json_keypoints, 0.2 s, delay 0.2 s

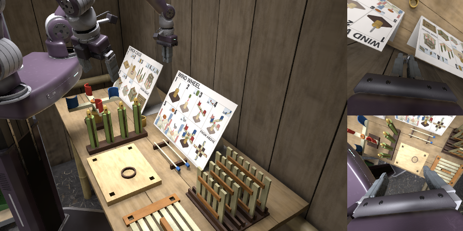R 336 -115 446, 2 32 -95, 93 -36 -10, 94. L 461 427 304, -1 0 -100, -81 59 0, 16. Base. Camera 645 -851 747, -10 85 -51, 99 12 -1
{"right": {"points": [334.2, -153.7, 560.0, 283.3, -94.7, 452.5, 389.1, -135.3, 440.5]}, "left": {"points": [461.5, 427.4, 424.0, 446.2, 437.6, 304.1, 475.3, 416.5, 304.0]}, "base": [0.0, 0.0, 0.000]}

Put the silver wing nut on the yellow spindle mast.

{"right": {"points": [331.4, -155.6, 560.4, 280.8, -96.4, 452.8, 386.7, -137.1, 441.1]}, "left": {"points": [458.9, 425.5, 425.4, 450.2, 431.3, 305.4, 466.4, 419.6, 305.3]}, "base": [-76.0, -65.8, 0.071]}
